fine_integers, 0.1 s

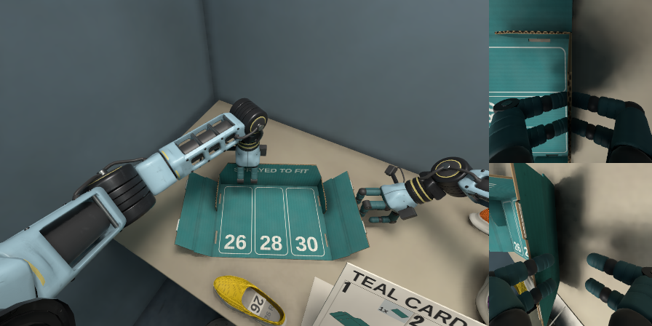R 458 -257 54, -8 61 -78, 10 -78 -62, 36, tips 19 -26 111, 19 26 111, -19 26 111, -19 -26 110. L 534 63 65, 0 0 -100, 99 12 0, 0, tips 19 6 106, 19 -7 107, -19 -7 106, -19 6 106. Base. Head 9 52. Camera 125 9 645, 61 9 -79, 15 -99 0
45842,-25670,5396,-24689,-1599,586,3610,1857,-2586,11058,1857,2644,11074,-1857,2634,11064,-1857,-2604,11033,53415,6295,6461,20863,23449,29,0,1852,559,10602,1857,-694,10669,-1857,-670,10650,-1857,585,10592,0,0,0,1519,9088

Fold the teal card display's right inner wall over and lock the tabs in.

45535,-22476,6373,-24415,-1572,631,3637,1856,-2616,11084,1857,2655,11031,-1857,2550,10974,-1857,-2645,11025,53319,6360,5623,20879,23507,-10,0,1851,-312,10045,1857,512,9798,-1857,631,9768,-1857,-525,9791,2,4,3,1518,9089
